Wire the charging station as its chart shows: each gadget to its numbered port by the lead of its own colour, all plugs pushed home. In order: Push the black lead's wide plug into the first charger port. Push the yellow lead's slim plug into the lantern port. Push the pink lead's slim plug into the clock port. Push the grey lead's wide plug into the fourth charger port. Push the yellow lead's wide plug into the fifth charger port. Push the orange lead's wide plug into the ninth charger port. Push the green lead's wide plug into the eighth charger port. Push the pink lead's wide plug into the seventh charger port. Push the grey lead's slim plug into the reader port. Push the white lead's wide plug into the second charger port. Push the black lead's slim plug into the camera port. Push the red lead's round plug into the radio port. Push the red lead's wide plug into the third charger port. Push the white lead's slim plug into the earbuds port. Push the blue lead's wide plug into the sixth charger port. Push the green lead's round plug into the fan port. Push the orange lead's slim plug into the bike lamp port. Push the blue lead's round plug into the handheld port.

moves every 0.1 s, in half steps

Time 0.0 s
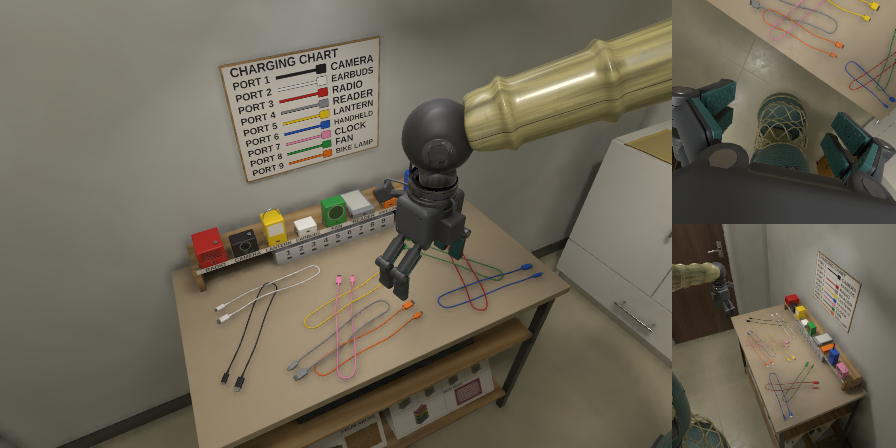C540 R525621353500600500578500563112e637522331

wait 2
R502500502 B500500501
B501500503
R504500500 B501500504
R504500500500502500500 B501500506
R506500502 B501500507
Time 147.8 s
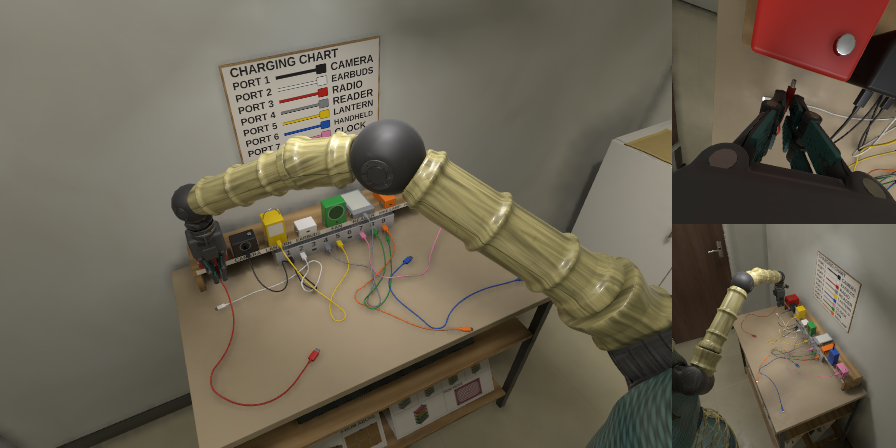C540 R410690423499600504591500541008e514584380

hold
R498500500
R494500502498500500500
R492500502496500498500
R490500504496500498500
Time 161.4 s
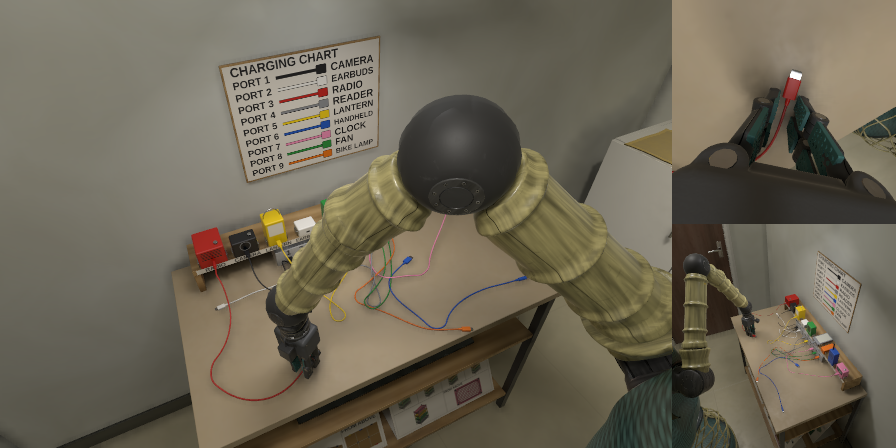C540 R469713370503600505586500448022e525556332

hold
R500500498
R500496498
R500478500
R500456500
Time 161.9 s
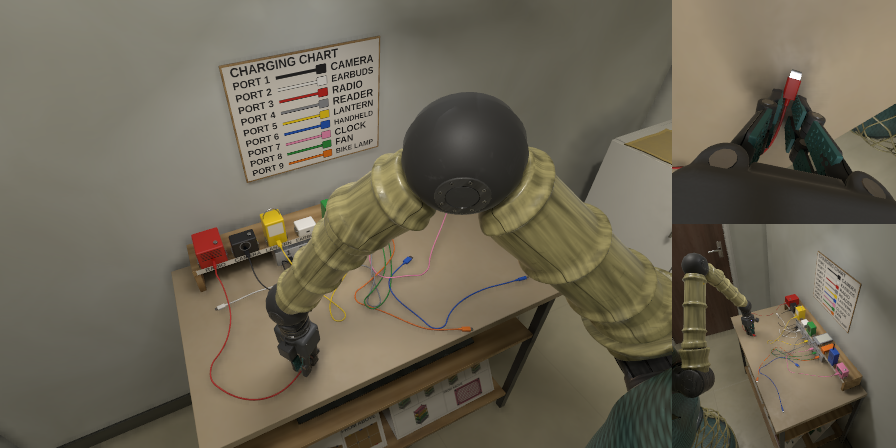C540 R469710370503600506586501448015e526555331

R500430500
R500414500
R500406502
R502408510500496498500
R505424544500484498500
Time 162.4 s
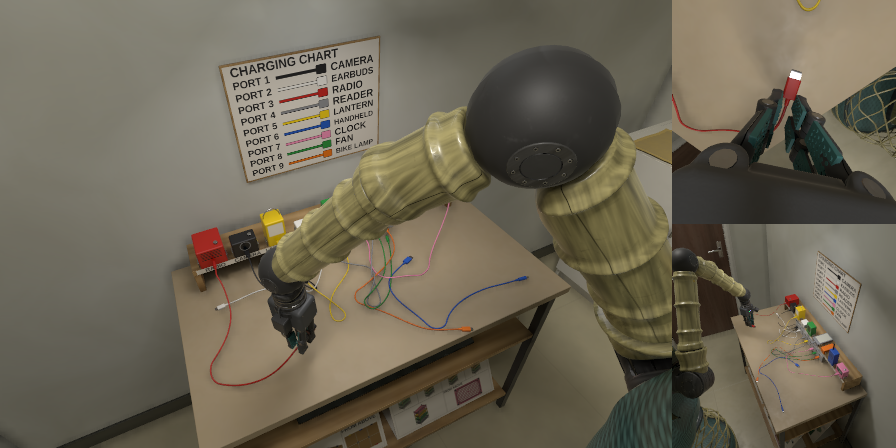C540 R469687372502600506587501451015e539545326

R511446582500470500500
R514474612498460500500e528480610
R516492628500452500500e524492630
R518500634500450500500
R518502632502450500500
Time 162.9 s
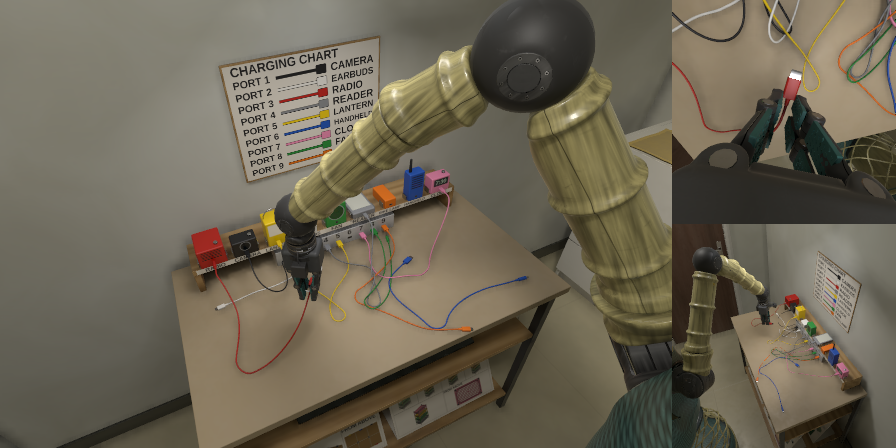C540 R473682404500600505599501489015e547540355

R518500632502450500500
R518500632502450500500
R518502632500450500500
R516506628502454502500e542528619
R511522604502464502500
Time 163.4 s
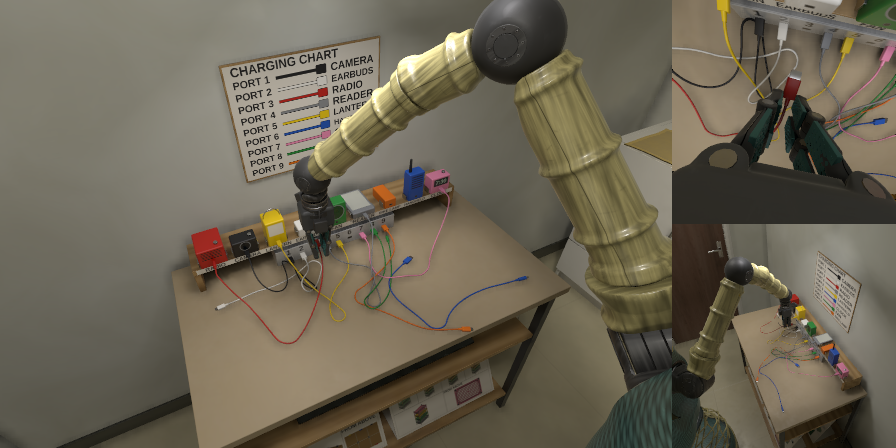C540 R477683439497600505594501533015e557546388

R505540574502474500500
R499548540502486500500
R496548518
R496544508
R496544506
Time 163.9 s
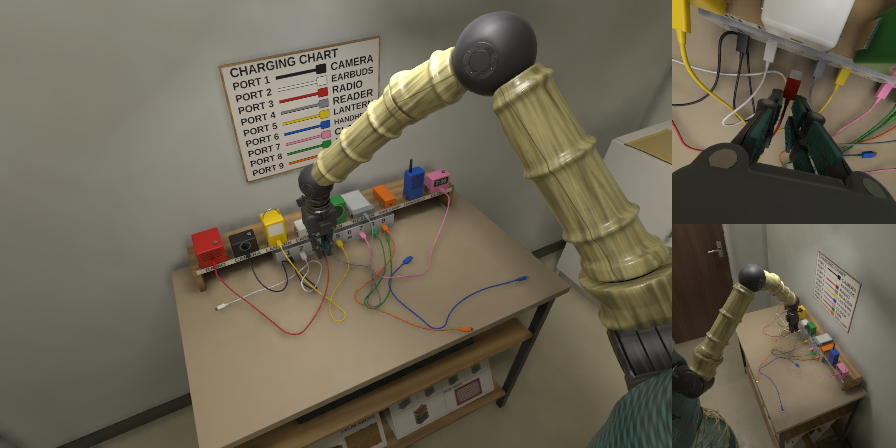C540 R477696448497600505591501541015e554555400

R496544506
R498544506
R498542506
R496538506
R496528504
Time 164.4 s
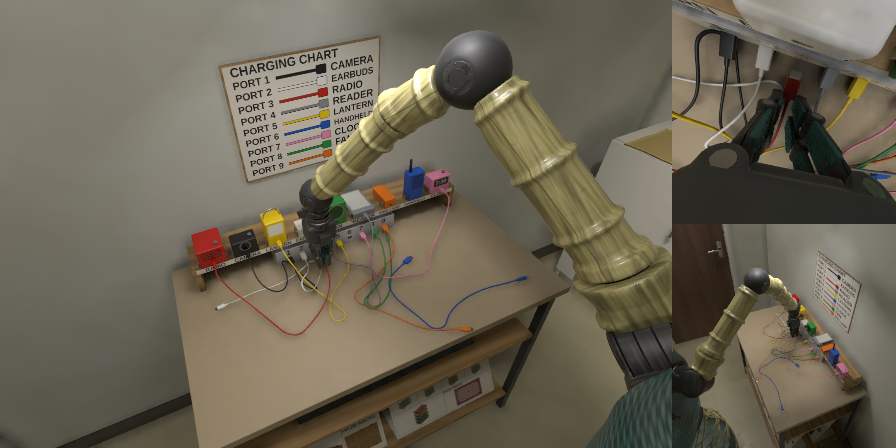C540 R476707450497600505591501541015e549562404

R498518502
R500508500
hold
hold
R500498500
R500500504
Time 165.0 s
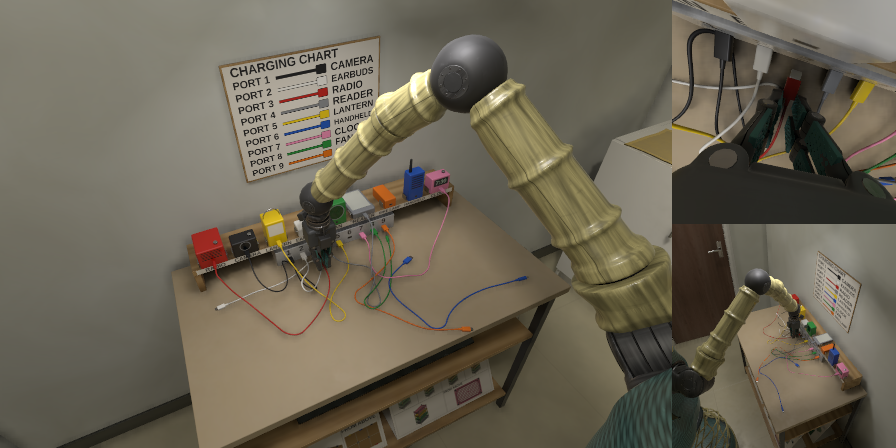C540 R476709450497600505591501541015e547563404

R498502508
R496502510502500498500
R496502510
R496500508
R496500510
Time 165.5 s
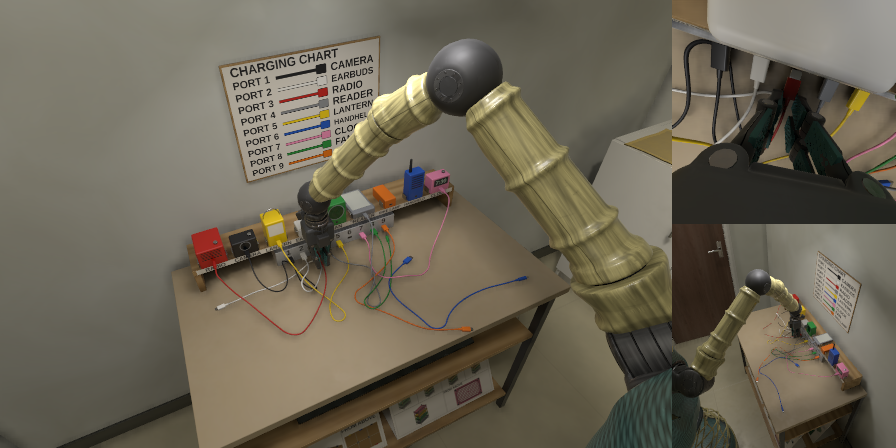C540 R475710452498600506591500541015e546565405

R496500510
R494500512504500502500
R494502516506500504500
R500500500500500500500
hold
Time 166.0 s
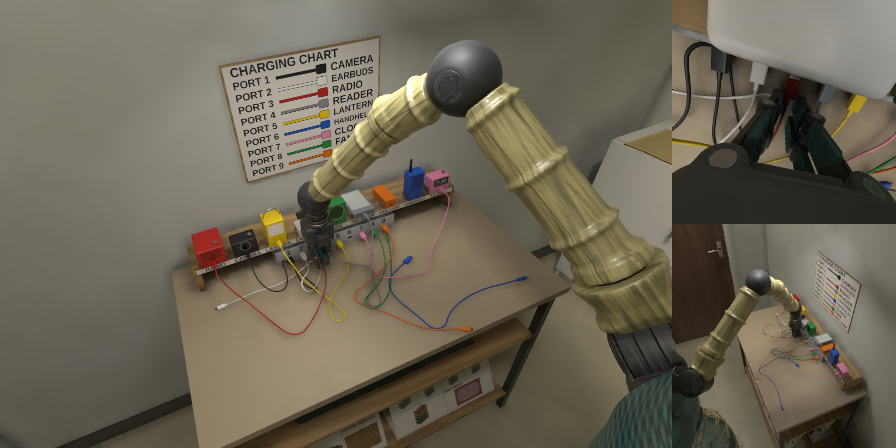C540 R474710453498600506591500541015e546565405

hold
R500498502500500500500
hold
hold
R500500498
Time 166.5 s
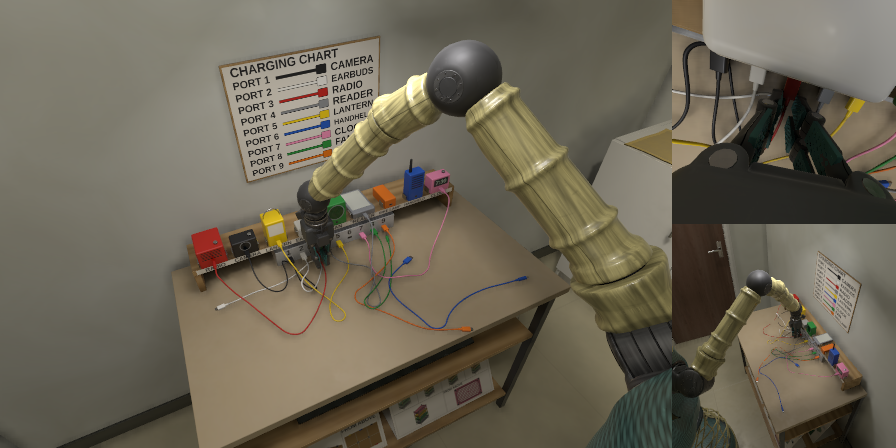C540 R475710453498600505591500541015e546565406

hold
hold
R502498498
hold
R500498498
hold
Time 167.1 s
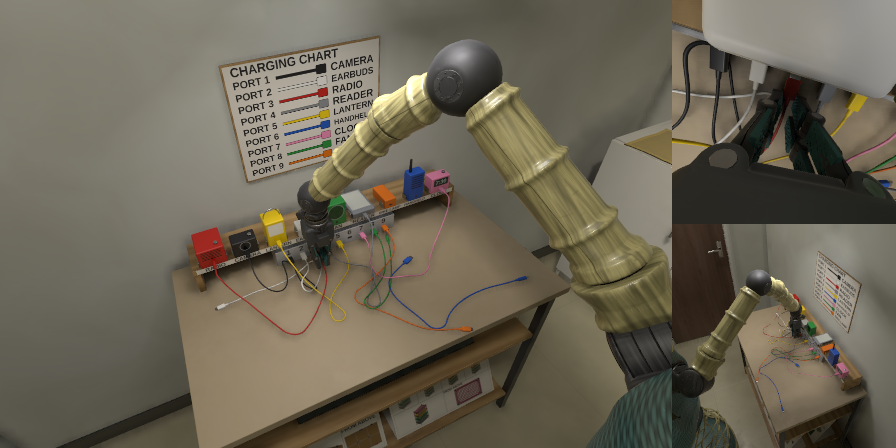C540 R475710452498600505591500541015e546565405

hold
hold
R500498502
R498500502
R498500504
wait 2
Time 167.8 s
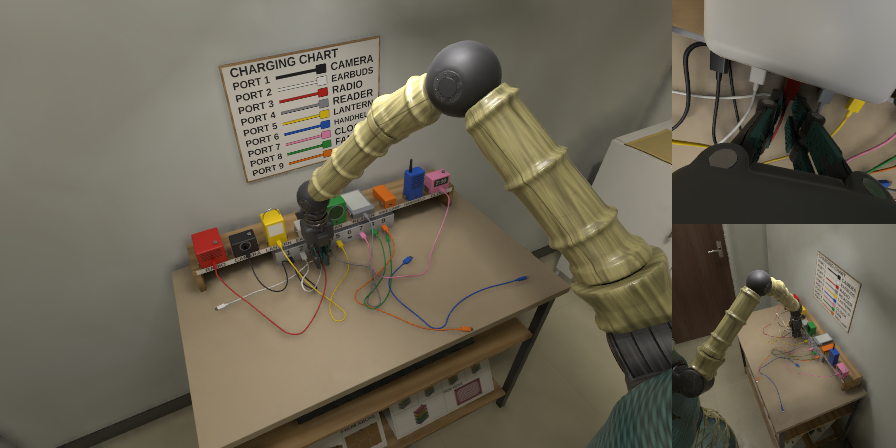C540 R474710453498600505591499541015e546566406

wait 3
R498500504
R496500502
R496498504
R498496504
R500498504
hold
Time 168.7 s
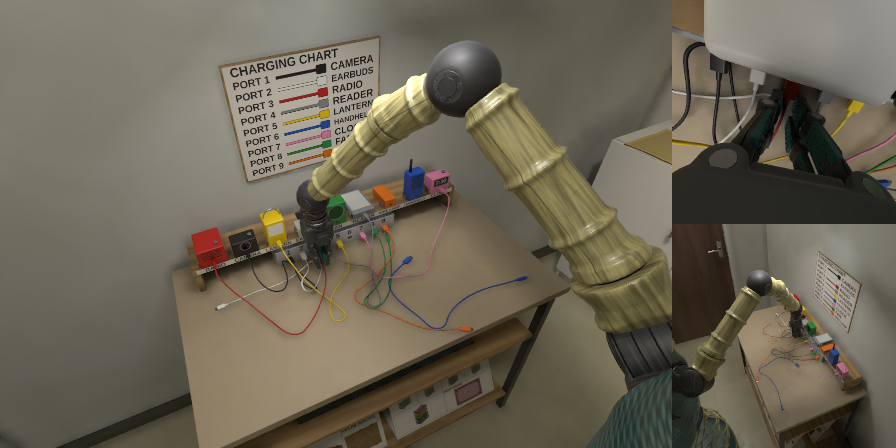C540 R474710453499600504591500541015e546566406

R500498506
R500500504
R500502504
hold
R498502504
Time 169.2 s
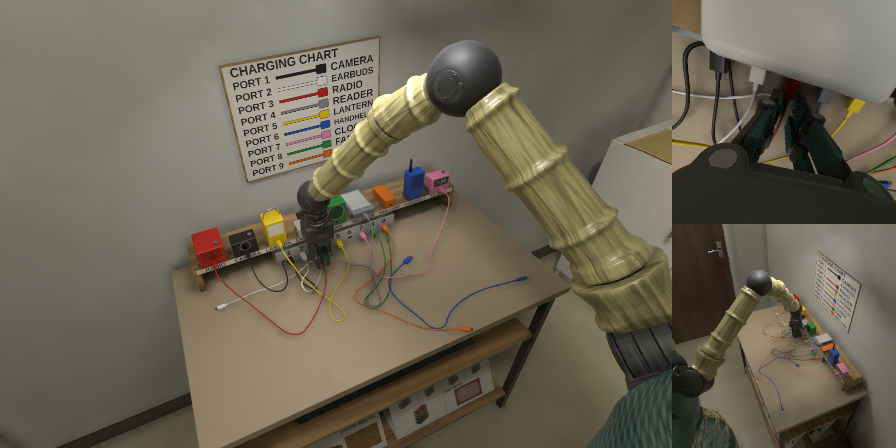C540 R474710453498600505591500541015e546566406

R496502504
R496502502
R496502502
R494500502
R494498502
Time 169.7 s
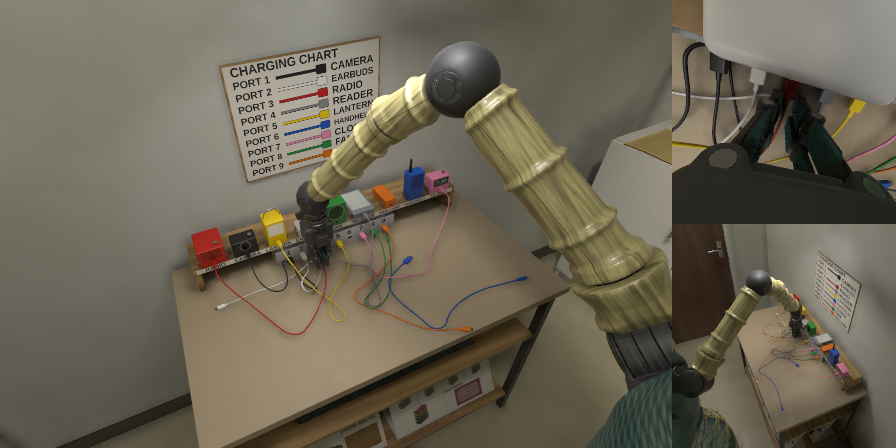C540 R474710453499600505591499541015e545566405

R494496502
R496494502
R498492504
hold
R500494504
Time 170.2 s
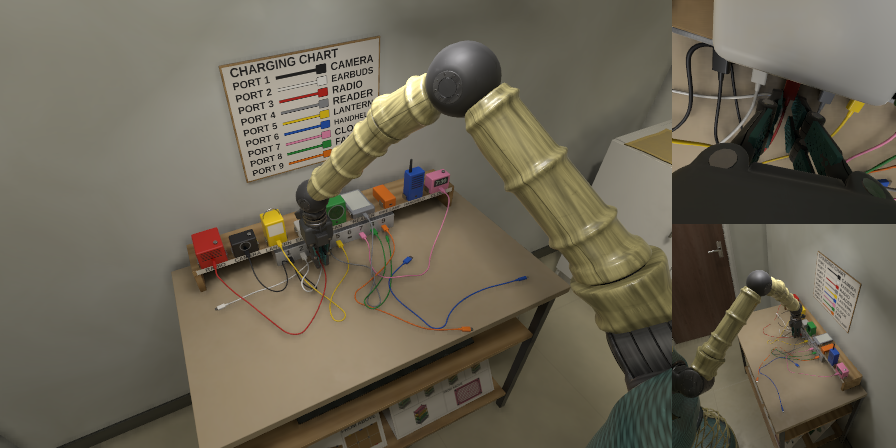C540 R474710453499600504591499541015e546566406

R502494504
R502494506
R502496506
R502500504
R500502502
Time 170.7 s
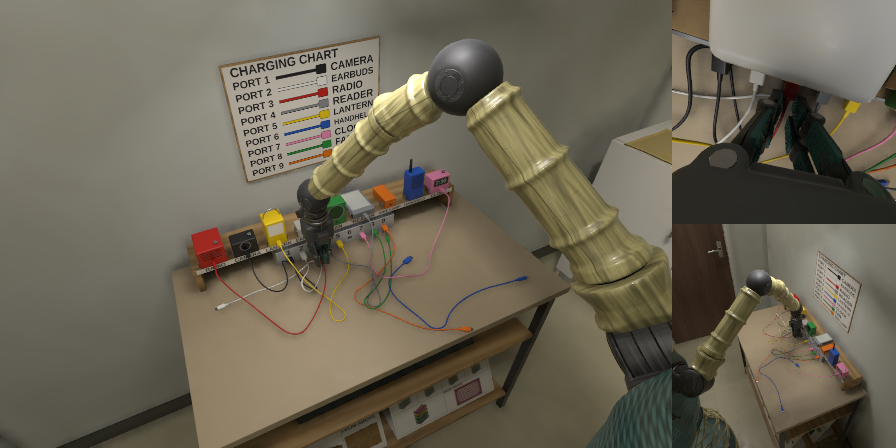C540 R474709453498600505591500542015e546565406

R498500502500500502500
R498500504
hold
R498500504
R498500504
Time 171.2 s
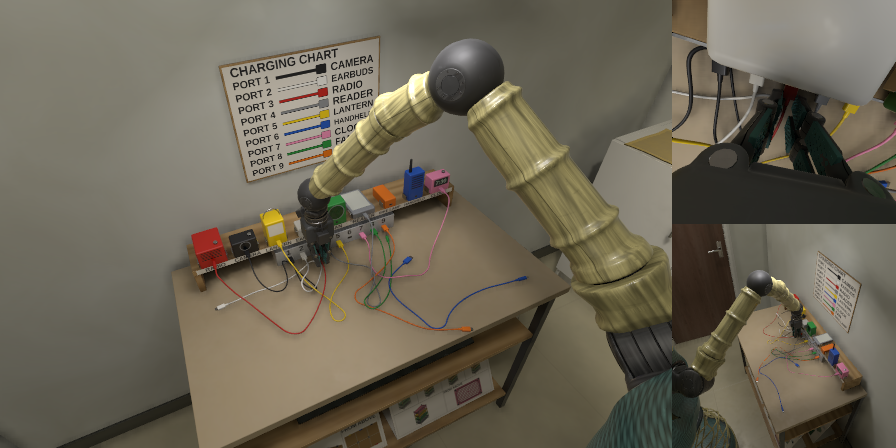C540 R474709453497600504591501541015e547565406

R498500506500500500500
R496500506
R496502506
R496502506500500500500
R496500508
